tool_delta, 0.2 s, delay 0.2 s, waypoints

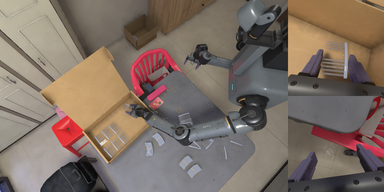R 389 1282 770, -14 99 -6, -91 -11 40, 94. L -120 1349 406, -61 69 39, 53 -1 85, 60. Base. Camera 1384, 0 93 36, 100 0 0

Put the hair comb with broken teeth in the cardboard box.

R501500499500500500500 L491500507500500500496 B500500500
